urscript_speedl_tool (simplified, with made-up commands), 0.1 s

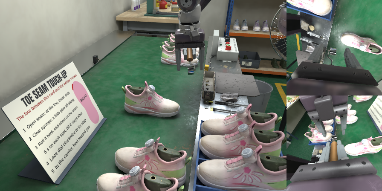R 175 301 915, -6 49 -87, -99 10 12, 22. L 165 316 837, 10 100 1, -98 9 17, 68. Base. Camera 512, 0 46 89, 100 0 0

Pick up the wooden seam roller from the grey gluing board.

right: speedl(in_tool([-0.058, -0.006, -0.116, -0.21, 0.15, 0.67]), a=5)
right: rq_move(222)
left: speedl(in_tool([0.052, 0.052, -0.001, -0.16, 0.20, 1.09]), a=5)
left: rq_move(71)
set_base([0.000, 0.000, 0.00])
